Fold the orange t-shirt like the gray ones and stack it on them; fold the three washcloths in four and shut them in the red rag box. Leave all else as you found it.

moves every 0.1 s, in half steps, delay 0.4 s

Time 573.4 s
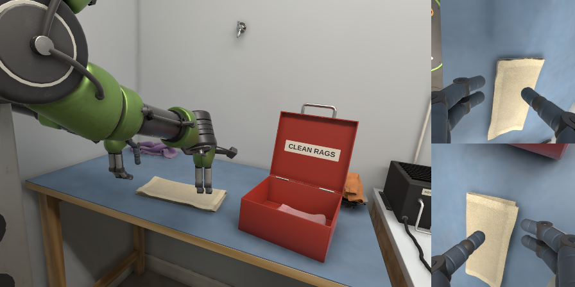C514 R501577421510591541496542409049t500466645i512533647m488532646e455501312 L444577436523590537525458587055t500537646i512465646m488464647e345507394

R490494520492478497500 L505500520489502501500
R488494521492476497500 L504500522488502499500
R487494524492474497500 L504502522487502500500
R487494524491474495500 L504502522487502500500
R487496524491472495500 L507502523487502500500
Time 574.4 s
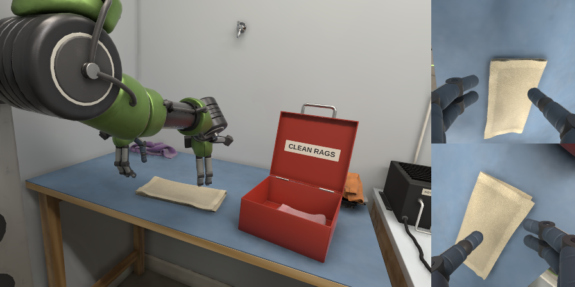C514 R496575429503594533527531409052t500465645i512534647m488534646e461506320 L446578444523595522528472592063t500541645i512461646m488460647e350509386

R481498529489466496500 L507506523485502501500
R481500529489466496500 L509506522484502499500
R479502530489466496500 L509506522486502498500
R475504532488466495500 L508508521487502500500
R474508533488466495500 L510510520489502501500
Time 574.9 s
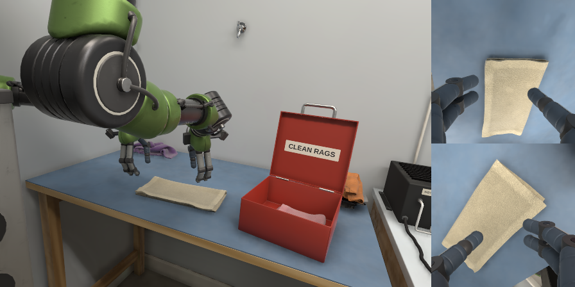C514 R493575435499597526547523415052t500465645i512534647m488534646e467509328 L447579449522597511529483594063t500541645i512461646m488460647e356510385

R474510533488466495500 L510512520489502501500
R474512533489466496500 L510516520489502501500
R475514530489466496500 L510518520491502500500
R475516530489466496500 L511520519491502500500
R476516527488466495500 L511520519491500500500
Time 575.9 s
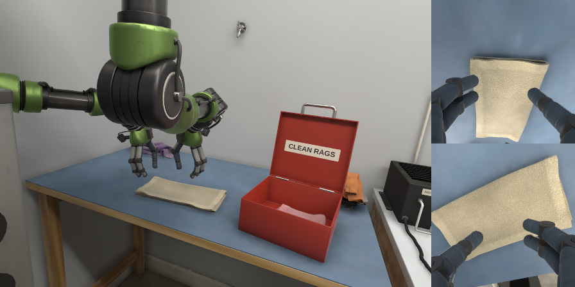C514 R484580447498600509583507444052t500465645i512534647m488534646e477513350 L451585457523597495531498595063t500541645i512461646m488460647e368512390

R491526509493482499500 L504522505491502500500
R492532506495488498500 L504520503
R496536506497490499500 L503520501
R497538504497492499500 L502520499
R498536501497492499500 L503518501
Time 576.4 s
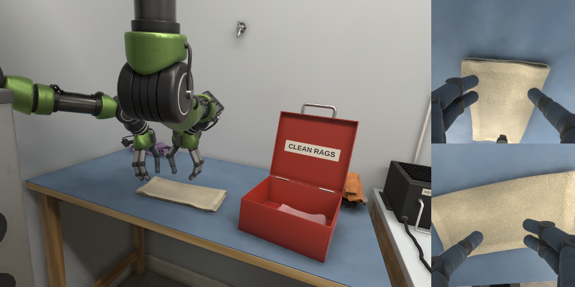C514 R481584450499600502592502461052t500465645i512534647m488534646e479513359 L453590459522597488532504595063t500541645i512461646m488460647e373513393

R498534501 L502518499
R497532499 L502518499
R499530498 L501518497
R499526498 L501516497
R499524498 L499514498
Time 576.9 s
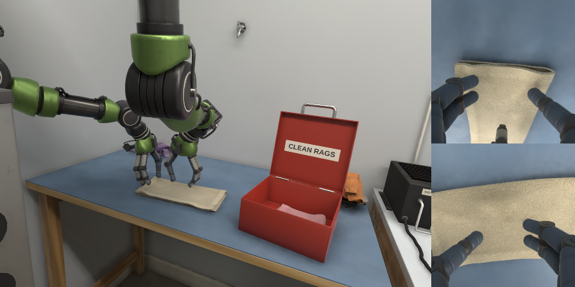C514 R481592451500600500594500467052t500465645i512534647m488534646e480512364 L454594460522597487533505594063t500541645i512461646m488460647e375513395

R499522498 L499514498
hold
R499508498
hold
hold
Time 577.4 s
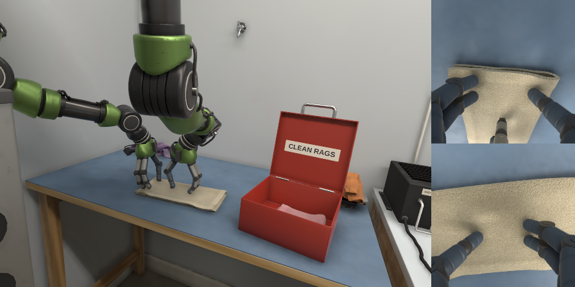C514 R481597451500600499595500467052t500465645i512534647m488534646e481512366 L454597460522597487533505594063t500541645i512461646m488460647e375513395

Li500499501
hold
Ri500501500
Rt500504500i500496500m500496500 Lt500501500
R496502500t500505500i500495500m500495500 Li500499500
R492502502
R489502501t500505500i500495500m500495500
R489502501t500505500i500495500m500495500
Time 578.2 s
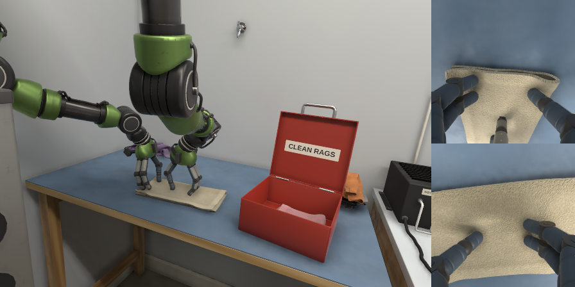C514 R481598451500600499595500467051t500466645i512534646m488534646e481512367 L454598460523597487533505594063t500541645i512460647m488460647e376513396

R489502501t500505500i500495500m500495500
R489502501t500505500i500495500m500495500
R489502501t500505500i500495500m500495500
R489502501t500505500i500495500m500495500
R491502500t500505500i500495500m500495500
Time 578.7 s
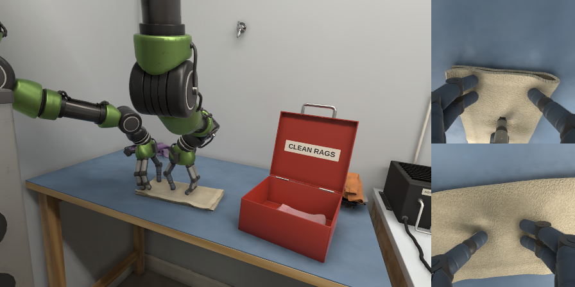C514 R479598452500600499595500467038t500473645i512528646m488528647e480512367 L454598460523597487533505594063t500541645i512460647m488460647e376513396

R491502500t500505500i500495500m500495500
R489502501t500505500i500495500m500495500 Lt500502501
R489502501t500505500i500495500m500495500
R489502501t500505500i500495500m500495500
R489502501t500505500i500495500m500495500
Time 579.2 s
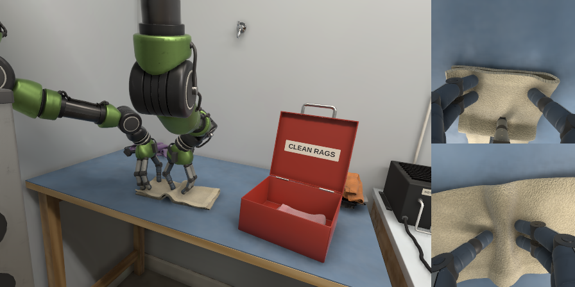C514 R477598452500600500595500467026t500480645i512522646m488522647e480512368 L454598460523597487533505594063t500541645i512460647m488460647e376513396

R492502502t500505500i500495500m500495500 Lt500501500
R492502502t500505500i500495500m500494500 Li500498499
Rt500505500i500495500m500494500
Rt500506500i500495500m500494500 Lt500501499
Rt500506499i500494499m500493499 Li500499500
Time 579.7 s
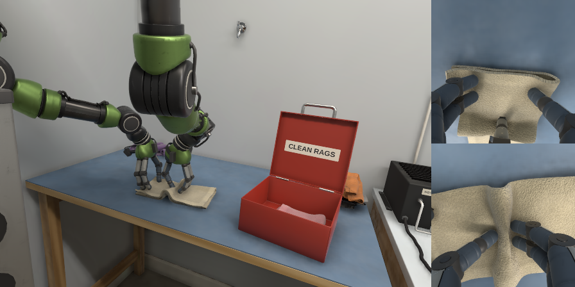C514 R476598453500600499595500467014t500486646i512517647m488517647e480511368 L454598460523597487533505594064t500541646i512460647m488460647e376513396

Rt500502499i500493499m500493499
Rt500507497i500495498m500494498 Li500499501
Rt500517492i500488495m500487494
Rt500525487i500482492m500481491
Rt500527485i500480491m500479490
Rt500526485 Lt500501501
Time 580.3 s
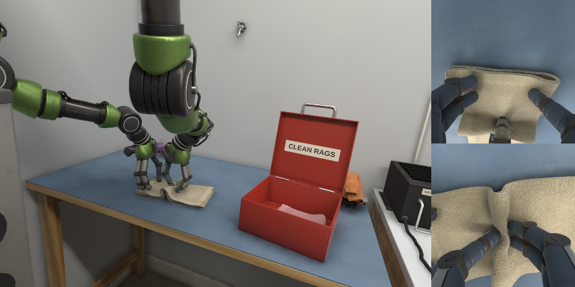C514 R475598453500600499595500467006t500490646i512513647m488512647e480511368 L454598460523597487533505594064t500541645i512460646m488460647e376513396

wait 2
L497492499
L496484500i500499500
L492472502
R499500498 L490466503t500501500i500500501
R498492496 L486460503t500500499i500501500
R498482496 L483458502502498499500t500499500
R499470498 L480456501504498500500t500499500
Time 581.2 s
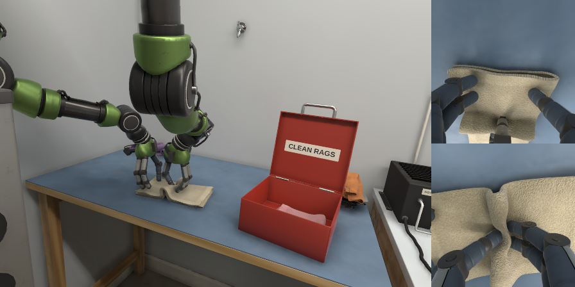C514 R475598453500600499595500467004t500491645i512513646m488512647e480511368 L453596460523597487533505594065t500542646i512459647m488460647e375513395

R501462497 L478454500506498499500
R501456497 L473454500508496498500
R501452497 L471454501509496496500
R501448497 L468456498507496497500
R504446498502502499500 L465456497508498498500
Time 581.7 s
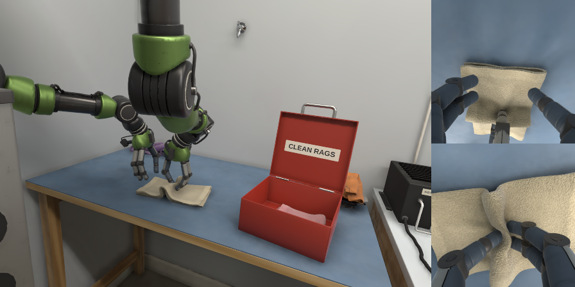C514 R475594453500600499595500467004t500491645i512512646m488512647e480512367 L450588460523597489532504595064t500541646i512460647m488460647e371513391

R505442497502504499500 L464460495508498498500
R508436494502506499500 L462462496508498498500
R510432493502506499500 L464466495508496498500
R512430492502506499500 L464470495
R516432492502506499500 L467474496505498497500
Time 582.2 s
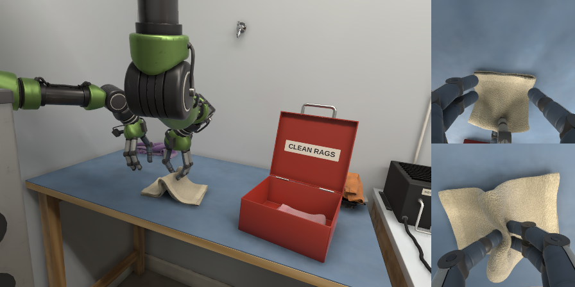C514 R475584453500600500594500467004t500491645i512512646m488512647e479512363 L444579461525597494530498595064t500541646i512460647m488460647e366512385

R518438491502508499500 L471478496504498498500
R522450490502508499500 L480484496
R525460488502508499500 L489492496
R531470485502508499500
R534474483502508499500
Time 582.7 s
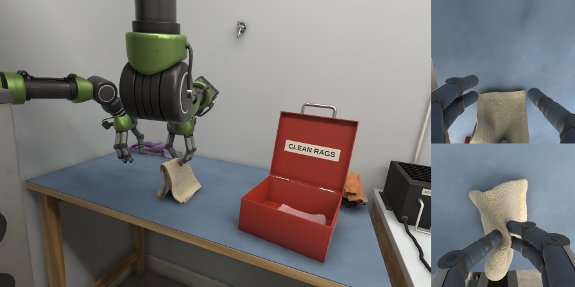C514 R478571452501600502593500462004t500491645i512512646m488512647e479513360 L437573460526596499528493596064t500541646i512460647m488460647e361510379

R540478481502508499500
R544480481502508499500
R550482480504508498500
R554484478504508498500
R555486476502508499500
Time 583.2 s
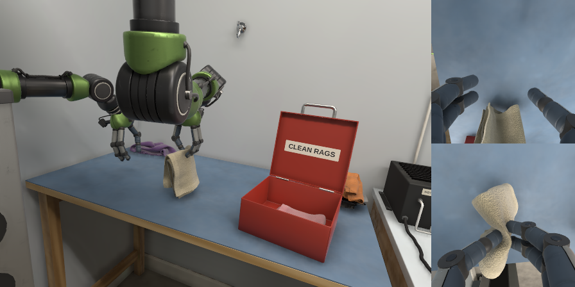C514 R484565449501600503590500457004t500491645i512512646m488512647e479513357 L436572460526596499527493596064t500541646i512460647m488460647e361510378

R557488475502508499500
R557490475502508499500
R556492477502506499500
R554494478502506499500
R552496479502506499500
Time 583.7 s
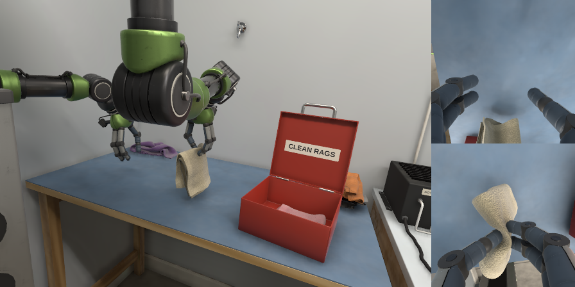C514 R495562445502600505588501453003t500492645i512512646m488512647e478513354 L436572460526596499527493596064t500541646i512460647m488460647e361510378

R549496478502506499500
R544498481
R531498485
hold
hold
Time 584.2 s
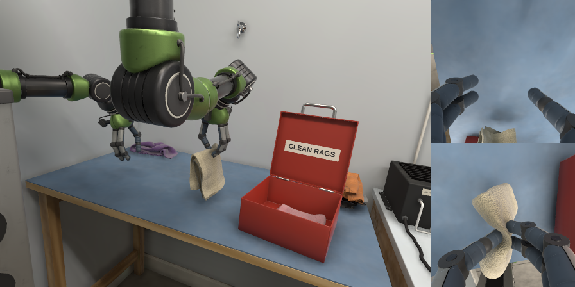C514 R506561441502600506586501449003t500492645i512512646m488512647e478513354 L436572460526596499527493596064t500541646i512460647m488460647e361510378

R501498497499502498500
hold
hold
hold
hold
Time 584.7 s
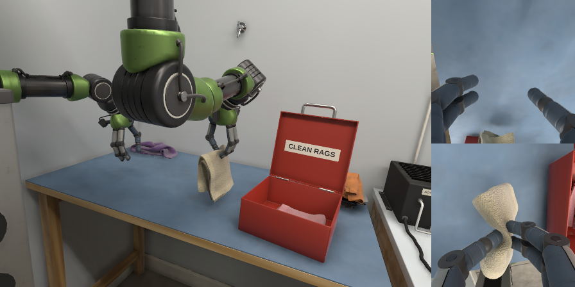C514 R510561440503600506585501448003t500492645i512512646m488512647e479513354 L436572460526596499527493596064t500541646i512460647m488460647e361510378

hold
hold
hold
hold
hold
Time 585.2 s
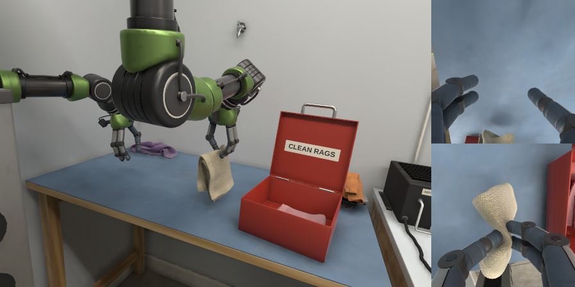C514 R510560440503600506585500447003t500492645i512512646m488512647e479513354 L436572460526596499527493596064t500541646i512460647m488460647e361510378

R499498498501500502500
hold
hold
hold
hold
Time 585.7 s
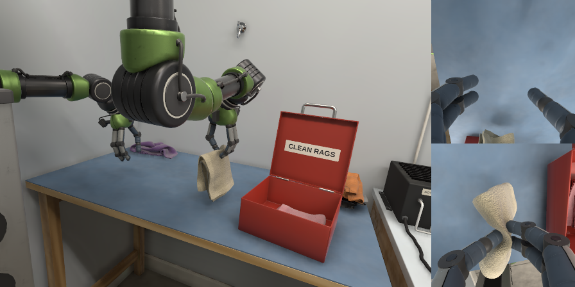C514 R510560440503600506585501447003t500492645i512512646m488512647e479513354 L436572460526596499527493596064t500541646i512460647m488460647e361510378

hold
hold
hold
hold
hold
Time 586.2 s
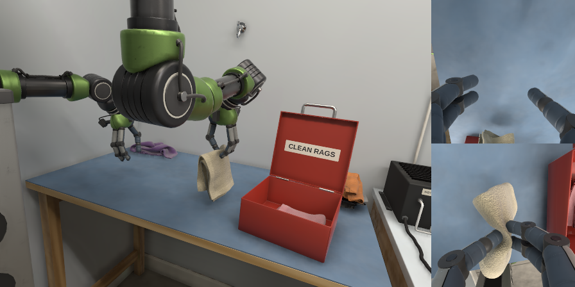C514 R510560440502600506585501448003t500492645i512512646m488512647e479513354 L436572460526596499527493596064t500541646i512460647m488460647e361510378

hold
R514504489
R532510478
R552514466
R566516457
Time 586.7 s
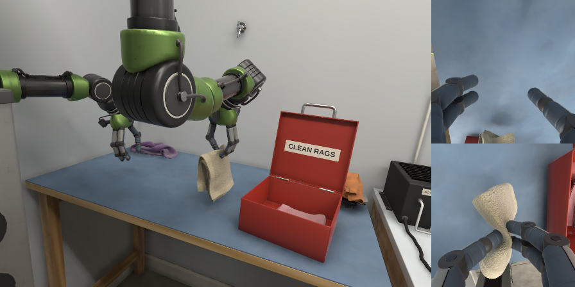C514 R510560440502600506585501448003t500492645i512512646m488512647e479513354 L436572460526596499527493596064t500541646i512460647m488460647e361510378

R578516451
R583514446
R586512445501500497500
R587510442503500496500
R587510442505500497500
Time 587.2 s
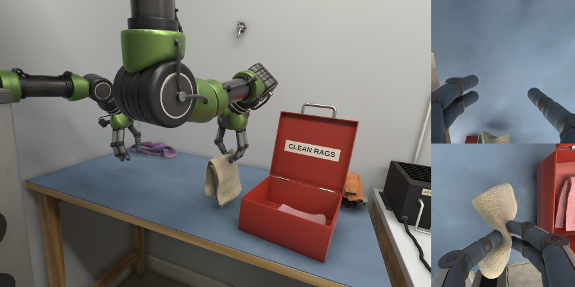C514 R520563434502600506585502448003t500492645i512512646m488512647e479513354 L436572460526596499527493596064t500541646i512460647m488460647e361510378

R586512445507500501500
R581518447
R576524450504500505500
R569532455501498506500
R562536459501498511500
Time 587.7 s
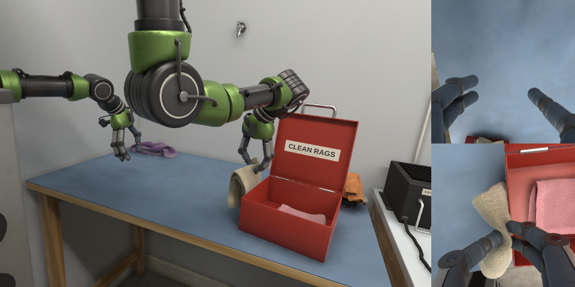C514 R538566423503600509585503448003t500492645i512512646m488512647e483513356 L436572460526596499527493596064t500541646i512460647m488460647e361510378

R558542463499498512500
R552544466499500512500
R547546468499500512500
R542544473500500513500
R539544474500500513500
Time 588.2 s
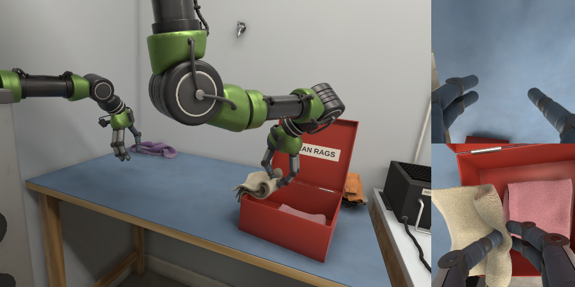C514 R552572414497599511585508449003t500492645i512512646m488512647e492511359 L436572460526596499527493596064t500541646i512460647m488460647e361510378

R536542478498500514500
R532538478497500512500
R529534482498500510500
R523528484497500508500
R518522487496500506500
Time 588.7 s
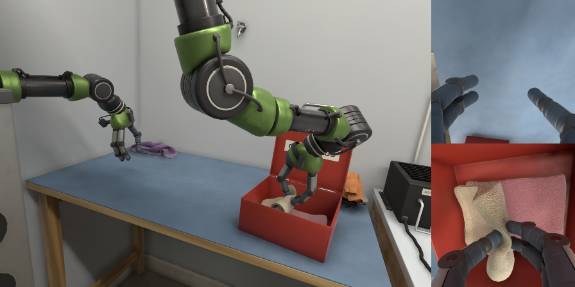C514 R561583408486599510584517449003t500492645i512512646m488511646e505508363 L436572460526596499527493596064t500541646i512460647m488460647e361510378

R511512490
hold
hold
hold
hold
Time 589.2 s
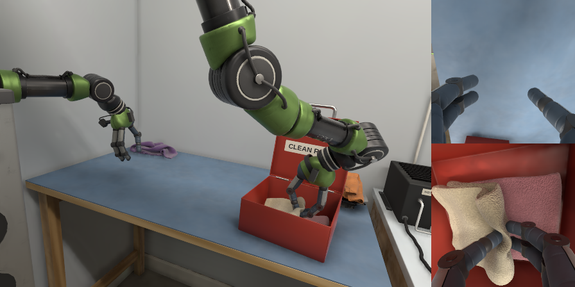C514 R565588406481598508583520448003t500492645i512512646m488511646e515504365 L436572460526596499527493596064t500541646i512460647m488460647e361510378

hold
hold
R497498499
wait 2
R497498499498500496500t500521488i500484493m500483492
R497498499497500493500t500508495i500494497m500494497
R498498496495500489500t500491500i500506500m500506500
R500498496493500486500t500486500i500510500m500510500
R501494497494500483500t500485501i500511501m500511500
R501492497494500483500t500489501
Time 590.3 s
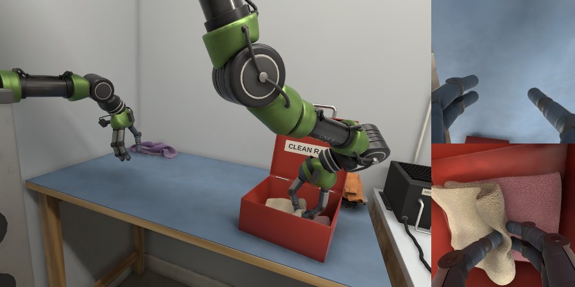C514 R566588406482598508583519448003t500491645i512512646m488512646e515504365 L436572460526596499527493596064t500541646i512460647m488460647e361510378

R501488497495500485500t500496500i500503500m500503500
R501484497494500487500t500501500
R503476496497500488500t500502500i500499500m500499500
R500468496499500489500
R496458497501500488500
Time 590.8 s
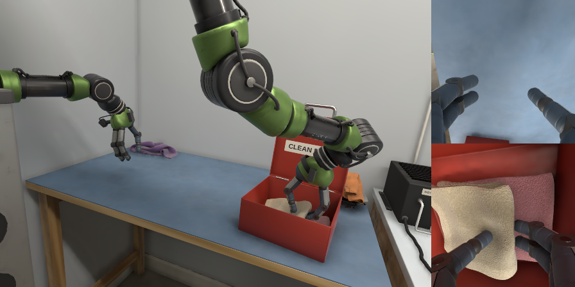C514 R566587405492600504585509448030t500475645i512523647m488523646e509507364 L436572460526596499527493596064t500541646i512460647m488460647e361510378

R494446501501500488500
R487436504501500488500
R478428510500500487500
R466426517502500486500
R452426525502500486500
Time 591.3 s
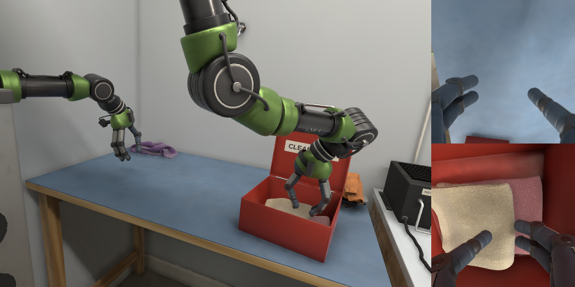C514 R567582405500600502585501448028t500477645i512522647m488522646e503509362 L436572460526596499527493596064t500541646i512460647m488460647e361510378

R441430533503500488500
R427436542502500490500
R416446547
R410454553
R403464556
